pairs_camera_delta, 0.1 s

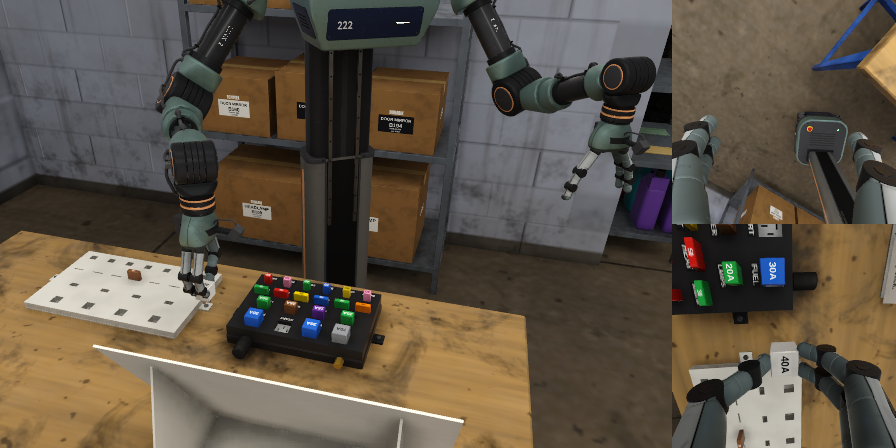R -242 110 990, -3 91 42, -24 40 -88, 23, tips 0 -20 145, 12 21 146, -12 20 147. L 547 -75 1128, -1 87 49, -94 15 -30, 126, tips 0 75 145, 12 -74 147, -12 -74 147. Base. Camera 678, 1 -87 -48

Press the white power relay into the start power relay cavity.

R: position x=+54 y=+6 z=-10 rotation rx=-0.4 ry=-0.5 rz=-0.1 grip=-15 thumb thumb_x=+0 thumb_y=+13 thumb_z=-4 index index_x=+0 index_y=-9 index_z=-3 middle middle_x=+0 middle_y=-10 middle_z=-3 | L: position x=+0 y=+0 z=+0 rotation rx=-0.1 ry=+0.0 rz=+0.1 | base forward=+0 left=+0 turn_left=+0.0
